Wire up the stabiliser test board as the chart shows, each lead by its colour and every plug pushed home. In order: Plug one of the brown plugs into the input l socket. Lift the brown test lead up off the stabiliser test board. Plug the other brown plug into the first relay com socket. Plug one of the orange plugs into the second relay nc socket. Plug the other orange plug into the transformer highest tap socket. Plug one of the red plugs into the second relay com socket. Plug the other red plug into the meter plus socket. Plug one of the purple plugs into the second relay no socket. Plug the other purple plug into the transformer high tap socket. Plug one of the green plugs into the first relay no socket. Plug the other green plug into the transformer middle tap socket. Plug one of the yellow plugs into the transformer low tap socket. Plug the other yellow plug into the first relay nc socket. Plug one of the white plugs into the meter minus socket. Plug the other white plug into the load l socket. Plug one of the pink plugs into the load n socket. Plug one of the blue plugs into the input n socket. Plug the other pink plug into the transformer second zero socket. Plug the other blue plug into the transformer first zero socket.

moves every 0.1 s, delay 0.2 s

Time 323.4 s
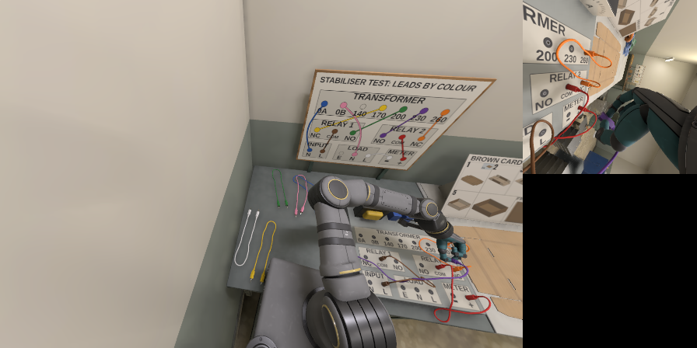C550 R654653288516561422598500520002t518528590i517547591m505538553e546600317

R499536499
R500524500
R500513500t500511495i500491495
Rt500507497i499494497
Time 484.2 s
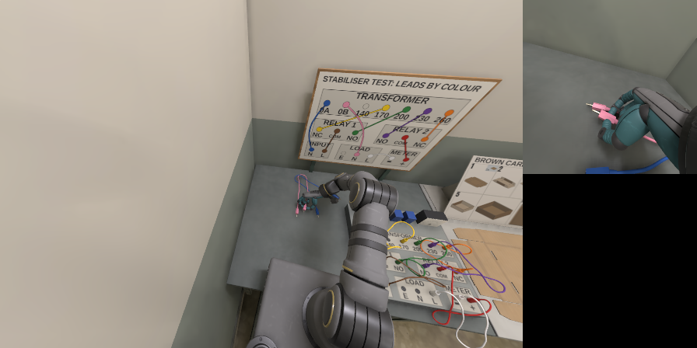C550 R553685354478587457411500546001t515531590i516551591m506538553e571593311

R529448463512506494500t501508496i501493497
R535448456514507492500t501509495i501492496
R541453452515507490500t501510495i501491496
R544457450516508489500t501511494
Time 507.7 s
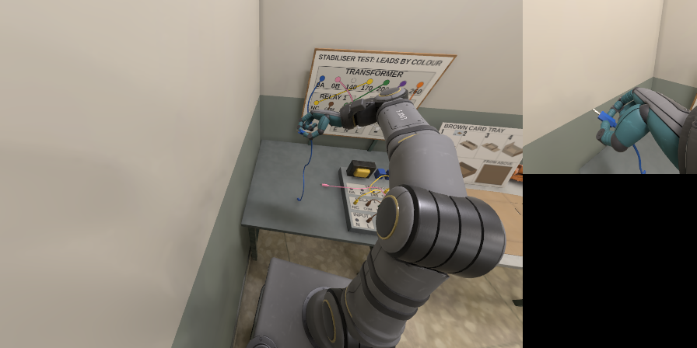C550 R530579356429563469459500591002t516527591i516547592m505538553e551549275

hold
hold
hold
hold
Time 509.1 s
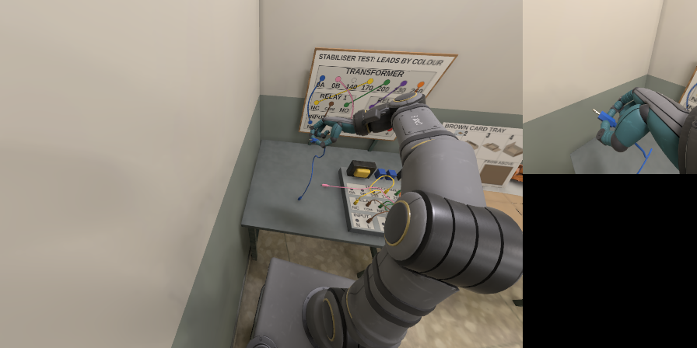C550 R541584351437572472459499591002t516527591i516547592m505538553e552548270

R556532475512498473500t501511495i502491495
R554536476513497472500t501512494i502490494
R553539477514497471500t501513493i501489493
R550543480514497470500t502512494i499489493
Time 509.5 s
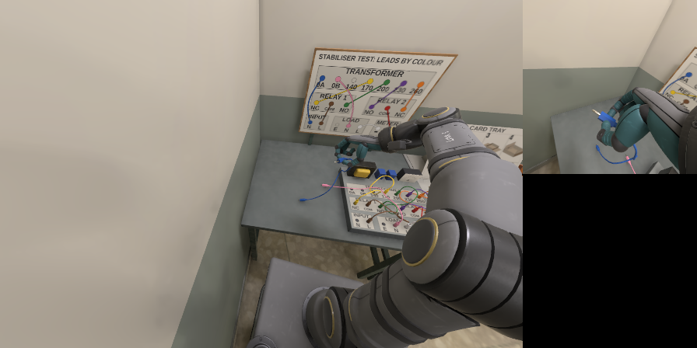C550 R562595342462591482456499590002t515528590i516547592m505538553e553546262

R549546483515497470500
R549547487515497470500
R551544491516497470500
R554528501516498470500
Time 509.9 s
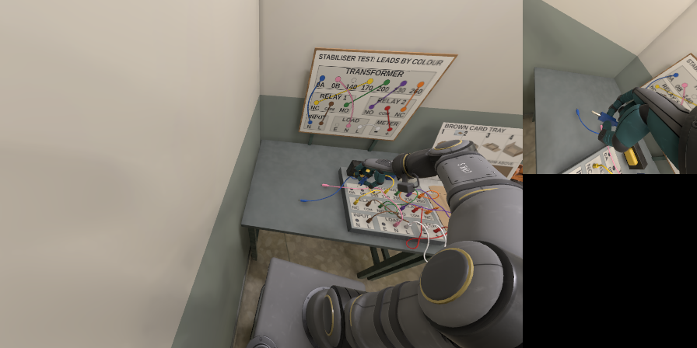C550 R582611335497600500453499588001t514529590i516547591m505538553e552546253

R553513510516498472500
R542518515515498474500
R527535514514498477500
R514551509512498479500
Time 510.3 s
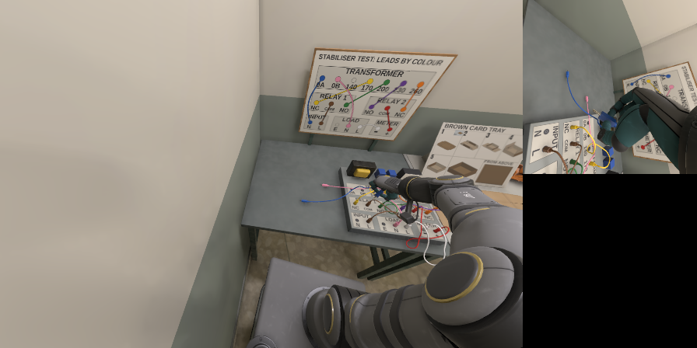C550 R602622335532592520449499586001t515528590i516547591m505538553e553546254

R506558504511499481500
R503561501511499482500
R502561500511500482500e513525566
R502561499510500483500
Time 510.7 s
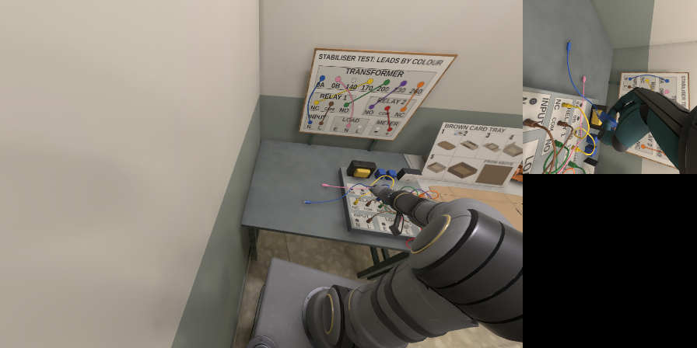C550 R610637339554577535446499584001t515528590i516547591m505538553e556547265

R502555499508501487500
R501548499
R501538500503500497500
R500529500t502510495i502491496
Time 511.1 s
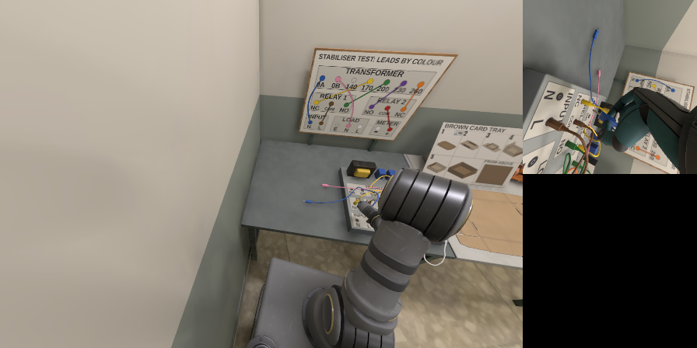C550 R610659338567560544445500584001t515528590i516547591m505538553e561558289

R500517500t502507497i501494498
Rt501505497i500495498
hold
Rt501506497
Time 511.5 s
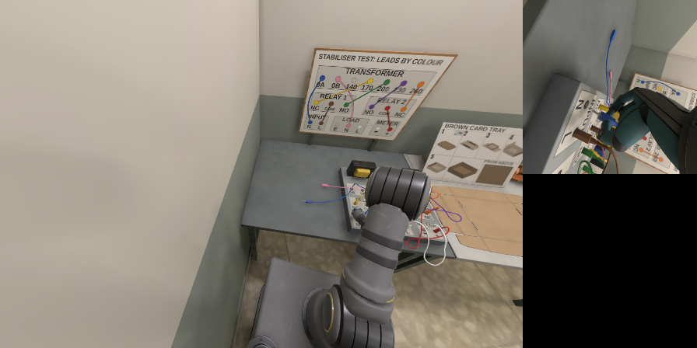C550 R610670338568557545445500584001t515528590i517547592m505538553e565568299

hold
hold
hold
hold
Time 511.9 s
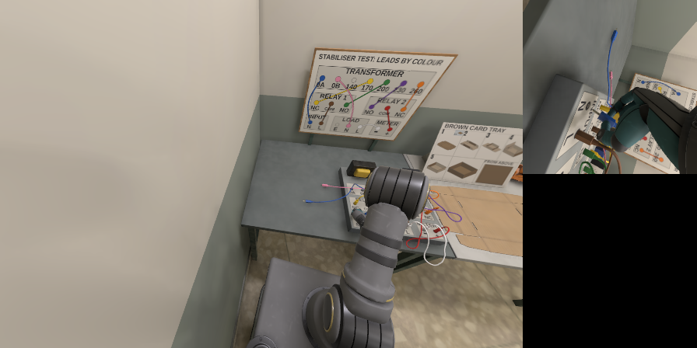C550 R610670338568557545445500584002t516527590i515547592m505538553e565569299

hold
R500499500
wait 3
R500503501
R499506501
R499507501
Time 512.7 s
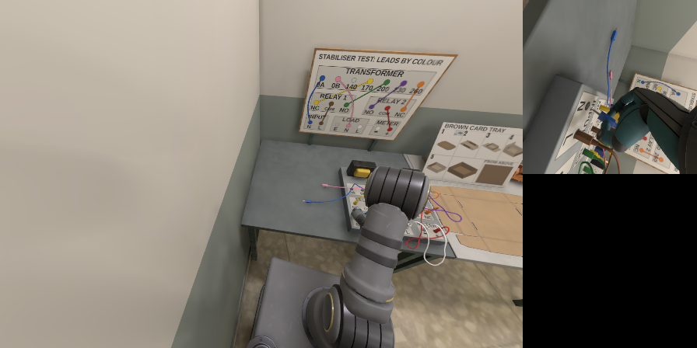C550 R610670338568557545445500584002t516527590i515547592m505538553e565569299

R500506501
R500504501
R501503502
R500502501
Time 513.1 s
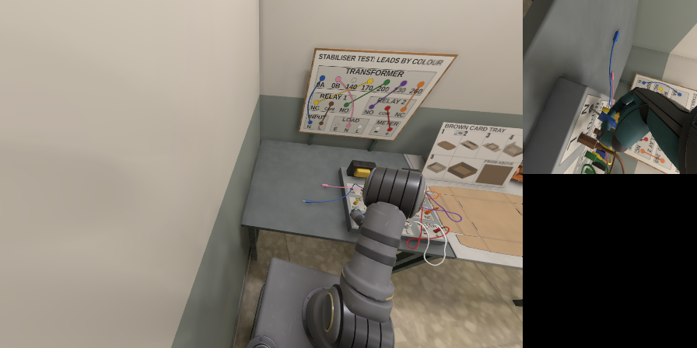C550 R610672339568557545445500584002t516527590i515547592m505538553e565570301

R500502500
R498502498
R496501497
R494501496
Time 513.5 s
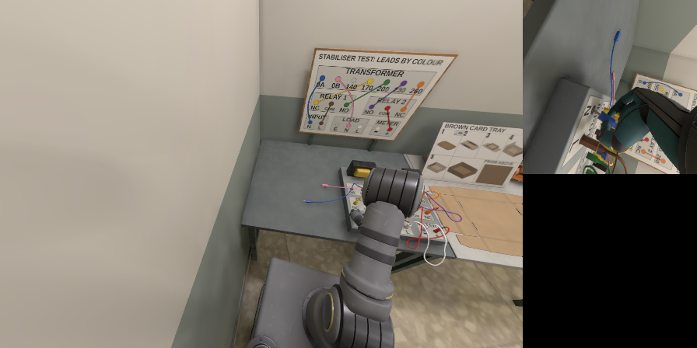C550 R610673339568557545445500584002t516527590i515547592m505538553e565571301

R494501496t500507497i501493496
R496501497t501508496i502492495
Rt501510496i502491495
Rt501509496i502493496
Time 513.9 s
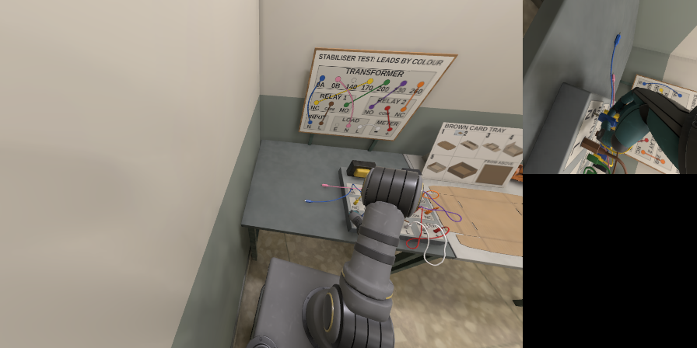C550 R608674338568557545445500584002t515527590i515547592m505538553e565571301

Rt501510496i501491495
Rt501511495i501490494
Rt501512494i501489493
Rt501508496i501492496
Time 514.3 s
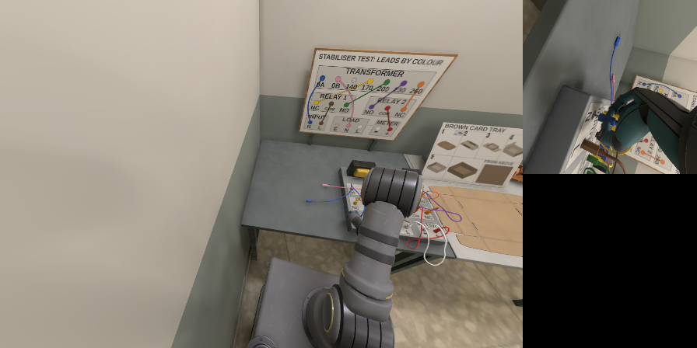C550 R608674338568557545445500584002t515528590i517547592m505538553e565571301

Rt501506497i501495497
hold
hold
hold
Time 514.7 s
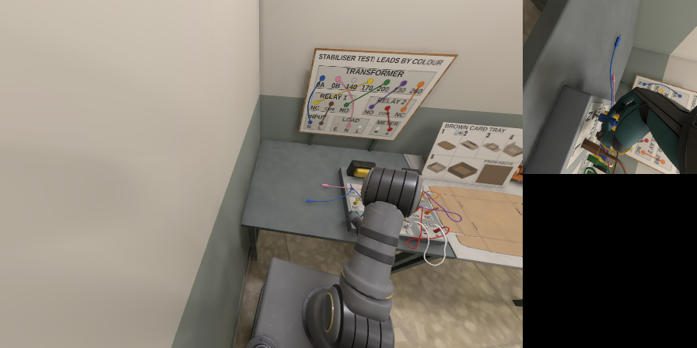C550 R608674337568557545445500584002t515528591i515547592m505538553e565571301

Rt501507497i501493497
R501501501t501509496i502491496
R501503501t501510495i502491495
R500504500i502490495
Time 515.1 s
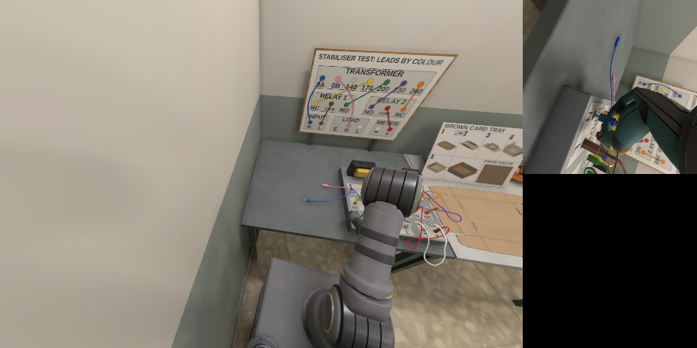C550 R608674337568557545445500584002t515528590i515547591m505538553e565571301

R500506499t502512494i501488493
R500507499t502514493i501486491
R500508499t503516491i500484489
R500508499t504518490i502483488
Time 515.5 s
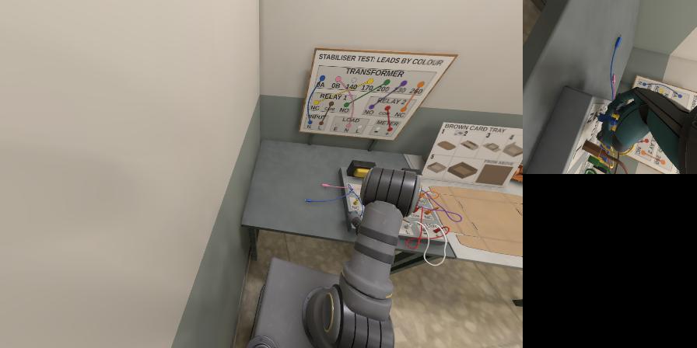C550 R608675338568557545445499584002t514528590i519547592m505538553e565572302

R500506500t505520488i504481486
Rt505521487
hold
hold
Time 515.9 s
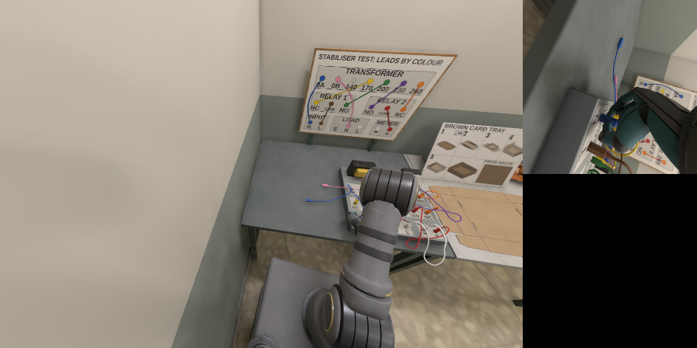C550 R608677338568557545445500584002t513528590i516547592m505538553e566574303

R500503500
hold
R500503500
R500503500
hold
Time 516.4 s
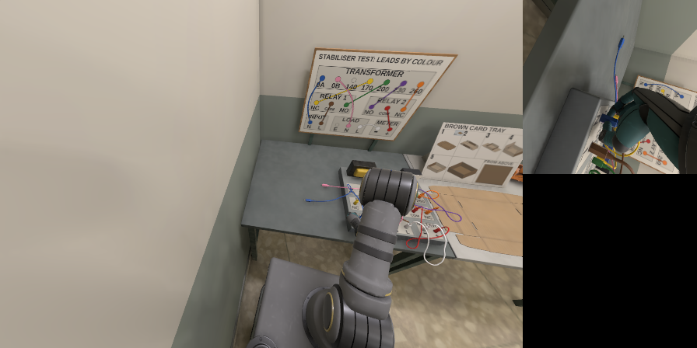C550 R608677338568557545445500584001t513528590i515548592m505538553e566574304

hold
R500500499t503511495i502489494
R500498499t501500500i500499500
Rt500499500i500501500
Rt499498500i499502500
R499498499t500498499i500502499
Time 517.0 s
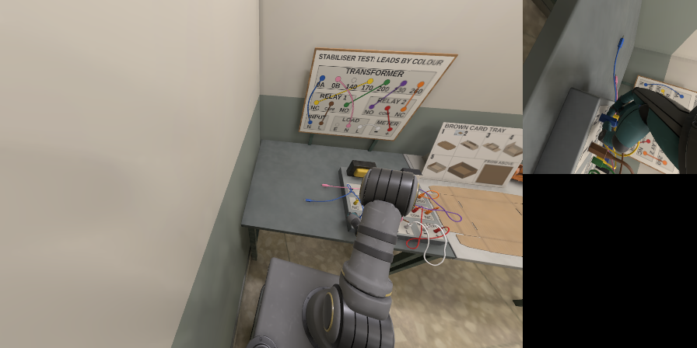C550 R608677337568557545445500584002t513528591i516548593m505538553e566574303

R498496499t500497499i500502499
R499484501t500493500i499508499m500499503
R500470505500501501500t501496501m500499506
R498456513498505504500i499505500m500499506
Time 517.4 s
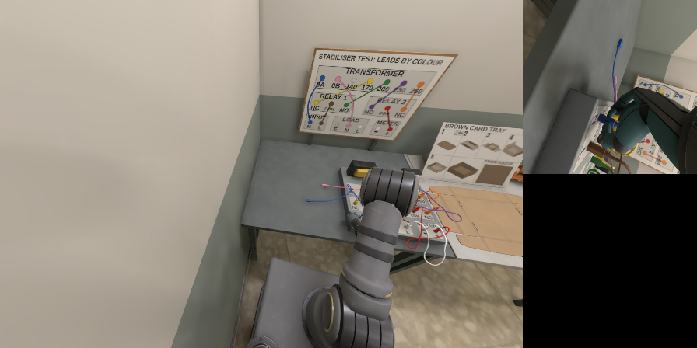C550 R607676337568557545445500584007t513525590i515551592m505538553e566573303

R494450521495510509500t501500500m500500505
R491451527492516516500m500500504
R490456530490520521500
R490465532491522523500
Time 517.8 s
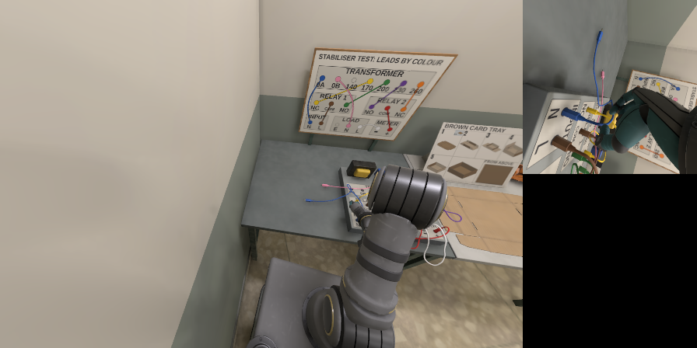C550 R606661342567564537452499588012t514522591i514558592m505536560e559560292

R490474534492523524500m500500501
R491485533494522523500
R492493531495520521500
R492500530498520521500
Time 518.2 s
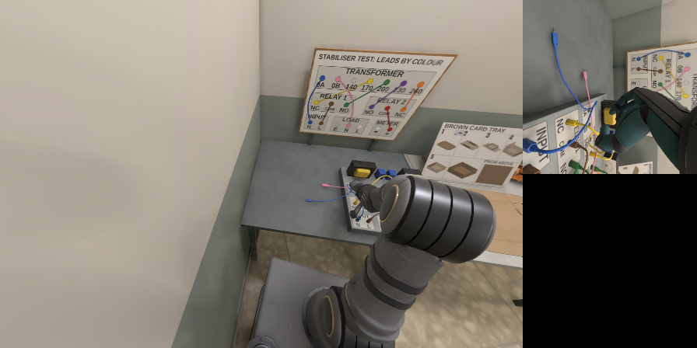C550 R601649353552584513478499597012t514522590i514558592m505536562e555551278

R493506531500521523500
R491513532502522525500
R491520531503523526500
R491526529505523526500
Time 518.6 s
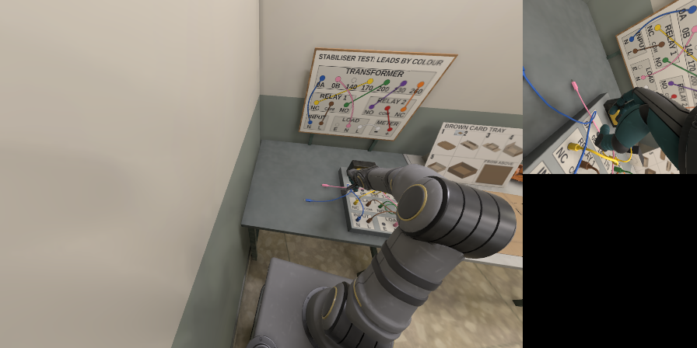C550 R598650364529596499504500600012t514522590i514558592m505536562e564554280

R492530527507523525500
R493534525508522523500
R493538524509521521500
R493538522508517517500
